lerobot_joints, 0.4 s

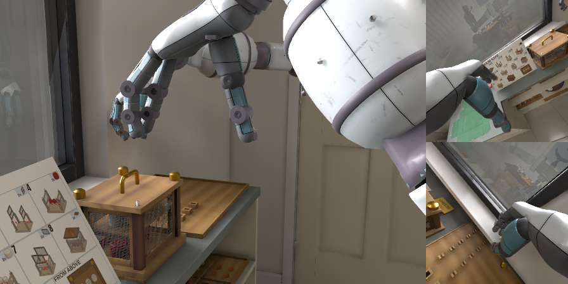R joints 127 41 -93 84 81 -61 25, 896 -161 228, -2 -2 -100, 93 37 -3, 29, tips 21 33 153, 34 83 154, 9 83 154. L joints 12 79 65 120 90 -103 19, 459 546 411, 0 1 -100, -100 2 0, 119, tips 21 14 152, 30 -130 154, 6 -130 154. Torso joints 427. Base. Camera 230 1171 543, 30 -93 -23, -95 -31 0
{"right_j1.pos": 126.5, "right_j2.pos": 40.7, "right_j3.pos": -92.8, "right_j4.pos": 84.0, "right_j5.pos": 81.4, "right_j6.pos": -60.8, "right_j7.pos": 25.1, "right_grip.pos": 25, "right_thumb_x.pos": 21.0, "right_thumb_y.pos": 33.3, "right_thumb_z.pos": 153.4, "right_index_x.pos": 34.1, "right_index_y.pos": 83.0, "right_index_z.pos": 154.2, "right_middle_x.pos": 9.1, "right_middle_y.pos": 82.9, "right_middle_z.pos": 154.3, "left_j1.pos": 11.5, "left_j2.pos": 78.6, "left_j3.pos": 65.1, "left_j4.pos": 120.5, "left_j5.pos": 90.2, "left_j6.pos": -102.6, "left_j7.pos": 19.5, "left_grip.pos": 100, "left_thumb_x.pos": 21.4, "left_thumb_y.pos": 13.5, "left_thumb_z.pos": 151.9, "left_index_x.pos": 29.9, "left_index_y.pos": -129.6, "left_index_z.pos": 153.6, "left_middle_x.pos": 5.8, "left_middle_y.pos": -130.1, "left_middle_z.pos": 154.5, "t1.pos": 427.3, "forward.pos": 0.0, "left.pos": 0.0, "turn_left.pos": 0.0}

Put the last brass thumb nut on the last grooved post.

{"right_j1.pos": 120.8, "right_j2.pos": 40.8, "right_j3.pos": -85.1, "right_j4.pos": 67.8, "right_j5.pos": 103.5, "right_j6.pos": -64.1, "right_j7.pos": -24.9, "right_grip.pos": 25, "right_thumb_x.pos": 21.8, "right_thumb_y.pos": 32.4, "right_thumb_z.pos": 153.4, "right_index_x.pos": 34.1, "right_index_y.pos": 82.6, "right_index_z.pos": 154.0, "right_middle_x.pos": 9.0, "right_middle_y.pos": 83.3, "right_middle_z.pos": 154.3, "left_j1.pos": 11.4, "left_j2.pos": 78.6, "left_j3.pos": 64.9, "left_j4.pos": 120.5, "left_j5.pos": 90.1, "left_j6.pos": -102.6, "left_j7.pos": 19.4, "left_grip.pos": 100, "left_thumb_x.pos": 21.4, "left_thumb_y.pos": 13.5, "left_thumb_z.pos": 151.9, "left_index_x.pos": 29.9, "left_index_y.pos": -129.6, "left_index_z.pos": 153.6, "left_middle_x.pos": 5.8, "left_middle_y.pos": -130.1, "left_middle_z.pos": 154.5, "t1.pos": 428.6, "forward.pos": 0.0, "left.pos": 0.1, "turn_left.pos": 0.0}
